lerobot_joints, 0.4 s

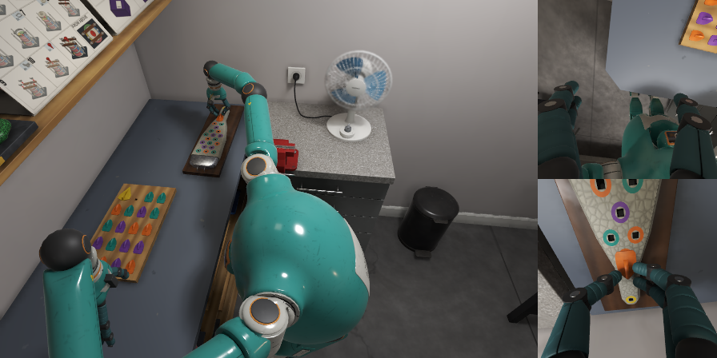R joints 99 115 -104 49 116 -78 -34, 273 -814 85, 0 -11 -99, 97 -23 3, 14, tips 0 -16 145, 12 15 146, -12 15 147. L joints 123 72 -54 108 -59 115 -16, 400 189 282, 0 0 -100, 0 -100 0, 126, tips 0 75 145, 12 -74 147, -12 -74 147. Torso joints 412. Base. Camera 53 495 1002, 0 -69 -73, -100 2 -2
{"right_j1.pos": 98.9, "right_j2.pos": 115.4, "right_j3.pos": -103.9, "right_j4.pos": 49.1, "right_j5.pos": 116.4, "right_j6.pos": -78.2, "right_j7.pos": -34.4, "right_grip.pos": 11, "right_thumb_x.pos": 0.0, "right_thumb_y.pos": -16.3, "right_thumb_z.pos": 145.3, "right_index_x.pos": 11.5, "right_index_y.pos": 15.1, "right_index_z.pos": 146.5, "right_middle_x.pos": -11.5, "right_middle_y.pos": 15.2, "right_middle_z.pos": 146.6, "left_j1.pos": 123.3, "left_j2.pos": 72.2, "left_j3.pos": -53.7, "left_j4.pos": 107.8, "left_j5.pos": -59.4, "left_j6.pos": 114.7, "left_j7.pos": -16.3, "left_grip.pos": 100, "left_thumb_x.pos": 0.0, "left_thumb_y.pos": 75.1, "left_thumb_z.pos": 145.4, "left_index_x.pos": 11.5, "left_index_y.pos": -74.0, "left_index_z.pos": 146.6, "left_middle_x.pos": -11.5, "left_middle_y.pos": -74.0, "left_middle_z.pos": 146.6, "t1.pos": 411.6, "forward.pos": 0.0, "left.pos": 0.0, "turn_left.pos": 0.0}

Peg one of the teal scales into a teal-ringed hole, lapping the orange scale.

{"right_j1.pos": 99.9, "right_j2.pos": 121.5, "right_j3.pos": -94.3, "right_j4.pos": 68.8, "right_j5.pos": 106.9, "right_j6.pos": -81.1, "right_j7.pos": -18.9, "right_grip.pos": 12, "right_thumb_x.pos": 0.0, "right_thumb_y.pos": -17.0, "right_thumb_z.pos": 145.2, "right_index_x.pos": 11.5, "right_index_y.pos": 15.3, "right_index_z.pos": 146.4, "right_middle_x.pos": -11.5, "right_middle_y.pos": 15.4, "right_middle_z.pos": 146.5, "left_j1.pos": 123.2, "left_j2.pos": 72.2, "left_j3.pos": -53.7, "left_j4.pos": 107.7, "left_j5.pos": -59.4, "left_j6.pos": 114.7, "left_j7.pos": -16.3, "left_grip.pos": 100, "left_thumb_x.pos": 0.0, "left_thumb_y.pos": 75.1, "left_thumb_z.pos": 145.4, "left_index_x.pos": 11.5, "left_index_y.pos": -74.0, "left_index_z.pos": 146.6, "left_middle_x.pos": -11.5, "left_middle_y.pos": -74.0, "left_middle_z.pos": 146.6, "t1.pos": 411.6, "forward.pos": 0.0, "left.pos": 0.0, "turn_left.pos": 0.0}
